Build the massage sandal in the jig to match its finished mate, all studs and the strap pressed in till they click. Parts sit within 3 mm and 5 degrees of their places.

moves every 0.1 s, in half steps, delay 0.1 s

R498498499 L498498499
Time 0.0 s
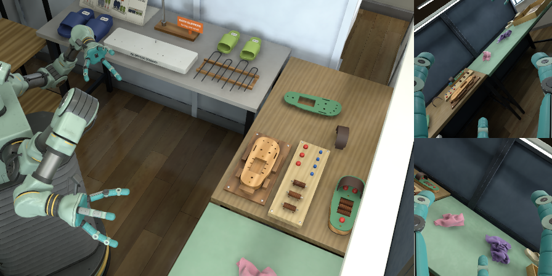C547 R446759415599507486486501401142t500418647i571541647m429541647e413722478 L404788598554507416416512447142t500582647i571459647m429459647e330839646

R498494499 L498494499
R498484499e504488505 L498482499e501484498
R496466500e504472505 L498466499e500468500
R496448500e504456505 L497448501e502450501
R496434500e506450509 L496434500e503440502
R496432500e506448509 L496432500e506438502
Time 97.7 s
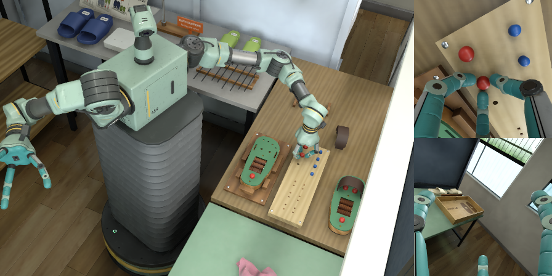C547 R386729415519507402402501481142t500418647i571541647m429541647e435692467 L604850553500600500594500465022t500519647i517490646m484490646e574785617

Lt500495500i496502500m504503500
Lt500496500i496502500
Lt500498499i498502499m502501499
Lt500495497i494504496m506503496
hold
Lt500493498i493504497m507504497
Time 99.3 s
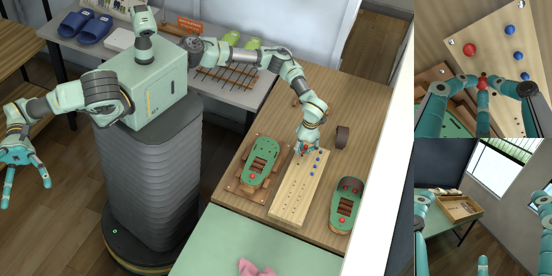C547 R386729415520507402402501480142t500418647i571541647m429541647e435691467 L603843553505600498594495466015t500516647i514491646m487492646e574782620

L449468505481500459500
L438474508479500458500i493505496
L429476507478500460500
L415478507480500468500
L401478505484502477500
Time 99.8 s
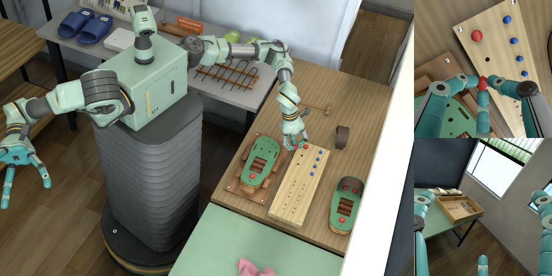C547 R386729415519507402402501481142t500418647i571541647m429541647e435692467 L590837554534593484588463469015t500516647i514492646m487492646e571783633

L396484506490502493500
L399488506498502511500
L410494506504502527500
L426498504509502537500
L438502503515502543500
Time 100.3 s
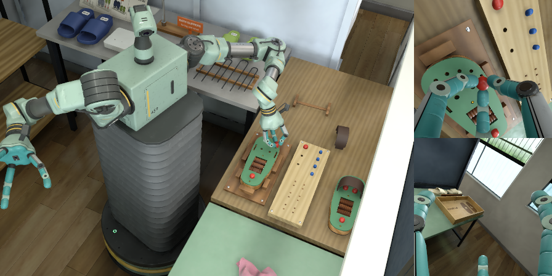C547 R386729415519507402402501481142t500418647i571541647m429541647e435692467 L573835555526595483590469468015t500516647i514492646m487492646e570783634

L446504503519502544500
L450508501525500538500
L457510501525500531500
L469508499520500520500
L483504501512500510500
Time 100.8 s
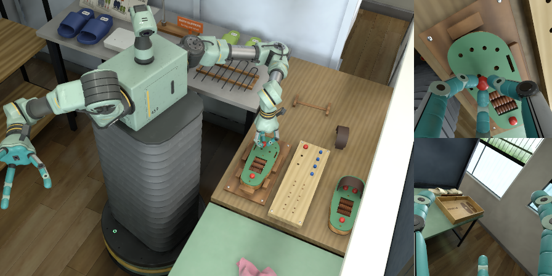C547 R386729415520507402402501480142t500418647i571541647m429541647e435692467 L562838555501600498594499465015t500516647i514492646m487492646e573784626

hold
hold
hold
hold
hold
Li494506497
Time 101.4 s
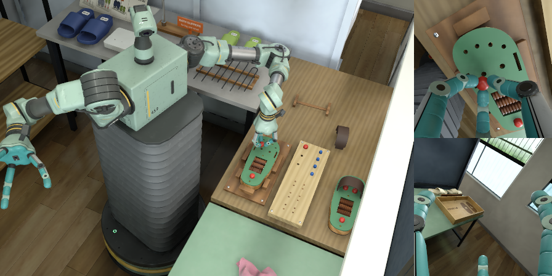C547 R386729415519507402402501481142t500418647i571541647m429541647e435692467 L562838555500600500594500466015t500516647i514492646m487492646e573784625

L502498501
hold
L501500503
hold
hold
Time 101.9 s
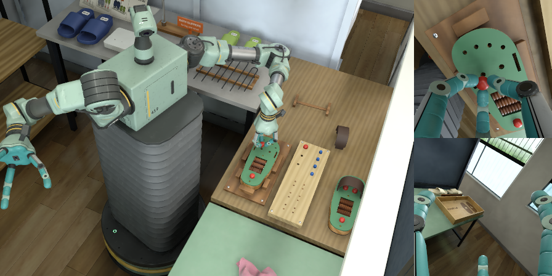C547 R386729415519507402402501480142t500418647i571541647m429541647e435692467 L562838556500600500594500466015t500516647i515492647m487492646e573784625

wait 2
L498504499
L498512499503500499500
L497518498i493504496m505504497
L498520499
L498522499
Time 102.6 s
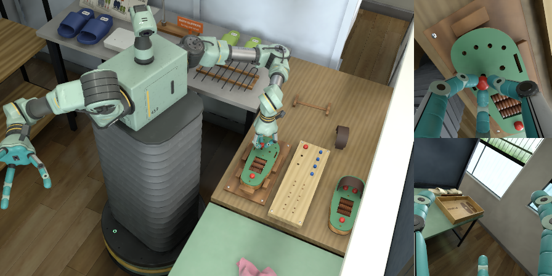C547 R386729415519507402402501480142t500418647i571541647m429541647e435692467 L562841555500600501594500466015t500516647i514492646m487493646e573785624

L499522502
hold
hold
L499500502
hold
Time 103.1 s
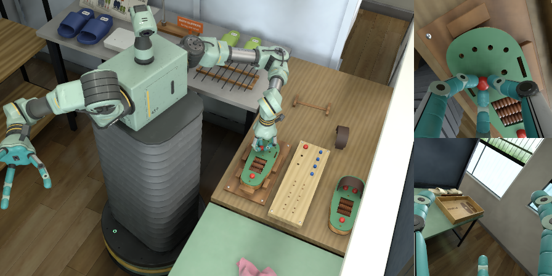C547 R386729415519507402402501480142t500418647i571541647m429541647e435692467 L562844555500600501594500466015t500516647i514492646m487493646e573786624

hold
Lt500497499i497502499m503502499
Lt500501500i499500500m500500501
Lt500502500i501499500m499499500
Lt500503500i502499500m498499500
Lt500504500i504498500m497498500
Lm497498500
Li502499500m497498500
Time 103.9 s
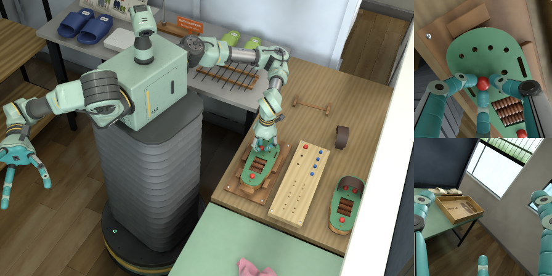C547 R386729415519507402402501481142t500418647i571541647m429541647e435692467 L562844555500600501594500466022t500520647i517490647m484491647e572787624

hold
hold
hold
L501482503498500496500t500502500i502499500m498499500
L505466503493500493500
L515460507485500483500
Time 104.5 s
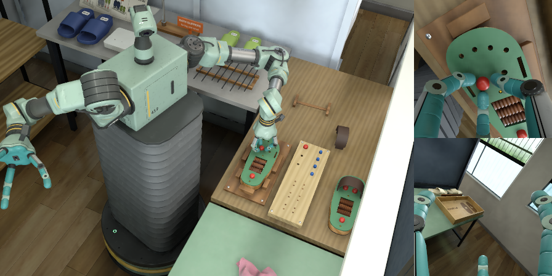C547 R386729415519507402402501480142t500418647i571541647m429541647e435692467 L562842555502600500594499466028t500522647i519489647m481489647e573786625

L527466510476500475500
L538478515472500465500
L550484518474500459500
L562488521481500456500
L577490524488498459500
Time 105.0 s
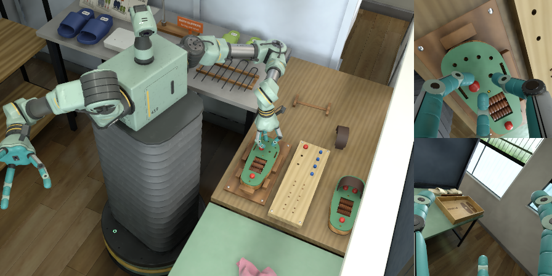C547 R386729415520507402402501480142t500418647i571541647m429541647e435692467 L571837557524596484590472468030t500523647i520488647m480489647e570783636

L600494526497498467500
L617500528504498479500
L630508531509498494500
L631514533511498505500
L612520530508498505500
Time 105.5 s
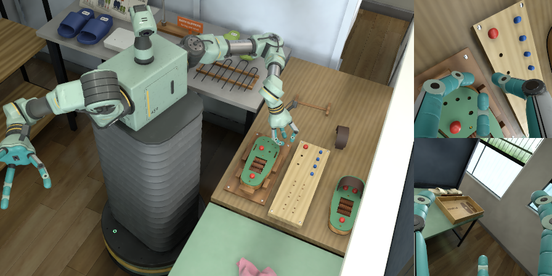C547 R386729415520507402402501480142t500418647i571541647m429541647e435692467 L592838562537592486586460468030t500523647i520488647m480489647e568781641

L586524522504500500500
L548518514
L522510507
hold
hold
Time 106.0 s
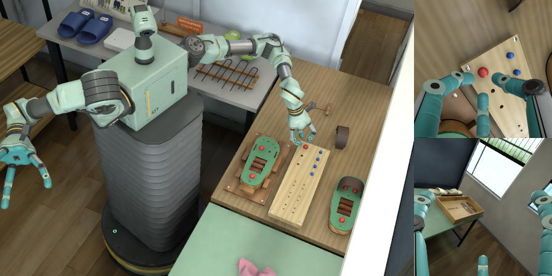C547 R386729415520507402402501480142t500418647i571541647m429541647e435692467 L606842566535593488587463467030t500523647i520488647m480489647e568782641

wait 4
L497496501
hold
hold
L506502499504498512500
L511508498510498525500
L516514494513498539500
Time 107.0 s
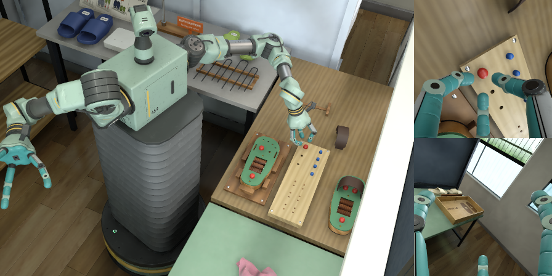C547 R386729415519507402402501481142t500418647i571541647m429541647e435692467 L606842566533594489588465468030t500523647i520488647m480489647e568782639

L517518492514500545500
L517518492514500545500
L515518495513500542500
L509522497509500530500
L504526498
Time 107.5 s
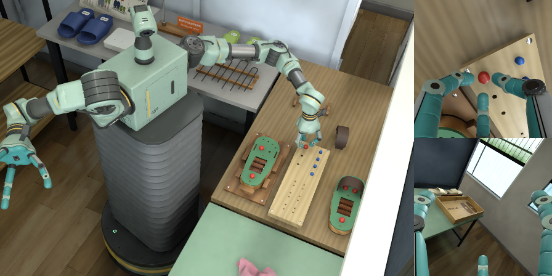C547 R386729415520507402402501480142t500418647i571541647m429541647e435692467 L609846565504600499594496466030t500523647i520488647m480489647e573782626

L500524500
hold
hold
hold
Lt500495500i496502500m504502500
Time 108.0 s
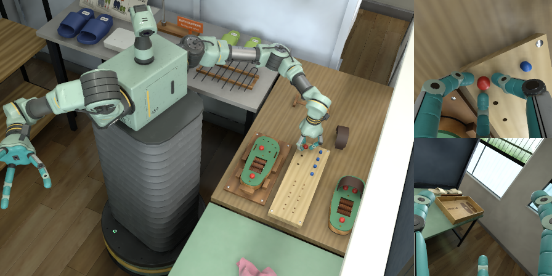C547 R386729415519507402402501481142t500418647i571541647m429541647e435691467 L609850565500600500594500466030t500523647i520488647m480489647e573784625

hold
Lt500494500i496503500m505502500
Lt500494500i496503500m505503500
Li496503500
Lt500497499i497502499m503502499
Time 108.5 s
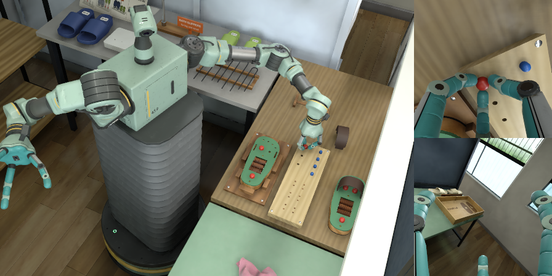C547 R386729415519507402402501481142t500418647i571541647m429541647e435692467 L610850564500600500594500466018t500516647i515491647m486492647e573784625

Lt500495497i493504496m506504496
hold
Lt500493497i492504496m507504496
Li493504497m507503497
hold
hold
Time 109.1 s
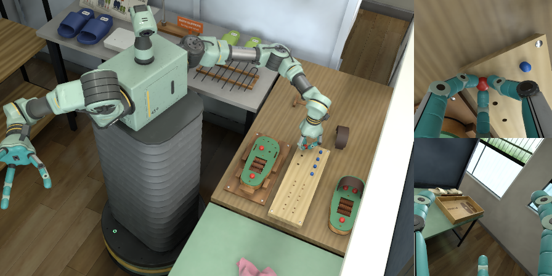C547 R386729415519507402402501480142t500418647i571541647m429541647e435692467 L610850564500600500594500466015t500515646i514492646m487492646e573784625

L497488501
L497474501
L497462501
L494456501499500497500
L487456499496500488500
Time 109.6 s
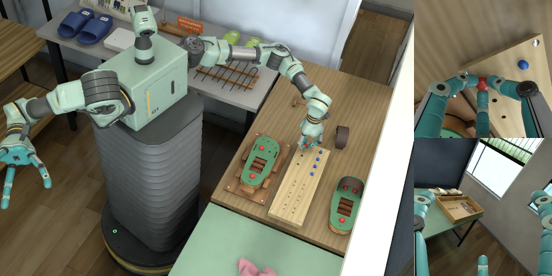C547 R386729415519507402402501480142t500418647i571541647m429541647e435691467 L609846564500600500594500466015t500515646i514492646m487492646e573782625

L474460495494500477500
L462464492488500466500
L453470488486500460500
L444474487484500459500
L437476483482500458500
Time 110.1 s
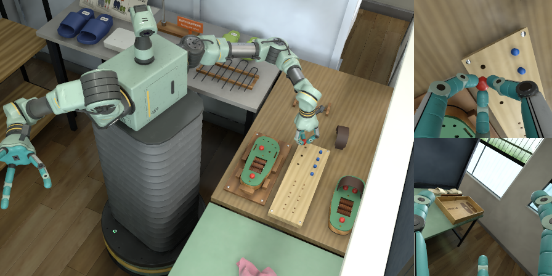C547 R386729415519507402402501481142t500418647i571541647m429541647e435691467 L604840563519598494592480467015t500515646i514492646m487492646e571780634

L423476479482500465500
L412478474483502475500
L403482470488502492500m506505497
L404488469496502509500
L412494470505500525500
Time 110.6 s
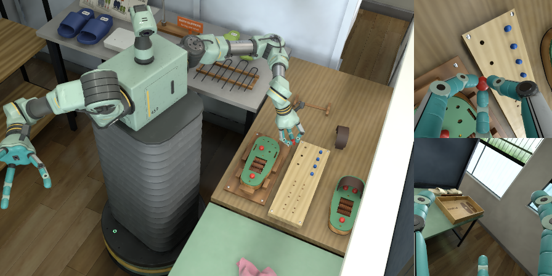C547 R386729415519507402402501481142t500418647i571541647m429541647e435692467 L589835558537592484586460469015t500515646i514492646m487492646e569782637

L426498474513500535500
L439500477517500540500
L448504481519502544500
L456506483519500541500
L461510487519500536500
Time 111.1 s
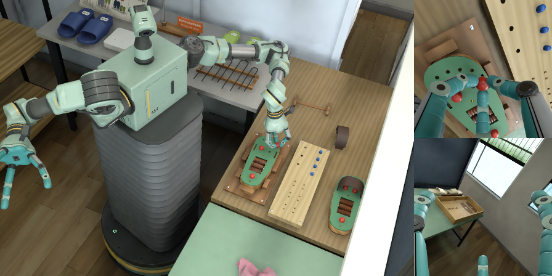C547 R386729415520507402402501480142t500418647i571541647m429541647e435692467 L575836553514599493593485467015t500515646i514492646m486492646e573782626

L472508492514500526500
hold
hold
hold
hold
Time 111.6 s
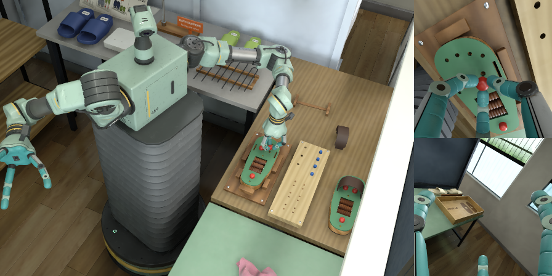C547 R386729415520507402402501480142t500418647i571541647m429541647e435691467 L570838552499600500594501466015t500515646i514492646m486492646e574783622

hold
hold
L502498501
L502500501
hold
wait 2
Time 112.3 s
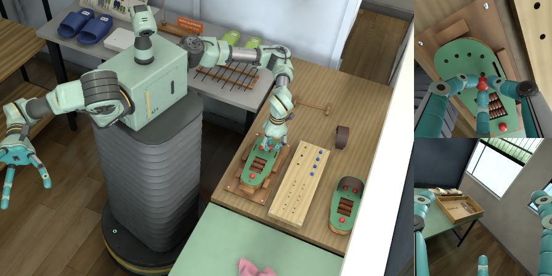C547 R386729415519507402402501481142t500418647i571541647m429541647e435692467 L570838552499600500594501466015t500515646i514492646m486492646e574783622

hold
L498506503501500498500
L498514503
L498520503504500498500
L499520502
L499522502t500495498i492505496m507504497
L500522500500500500500
